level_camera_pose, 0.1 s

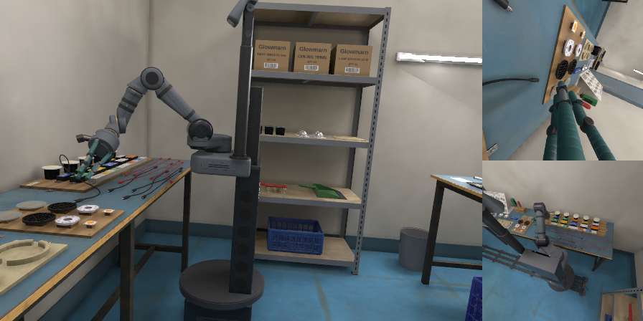R -533 263 1143, -10 54 -83, 82 -42 -37, 24. Base. Camera 1124, 1 16 99, 100 -6 0
R367566536490554417582458463024 B500500500

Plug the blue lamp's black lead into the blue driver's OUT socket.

R367567533481551416579457457024
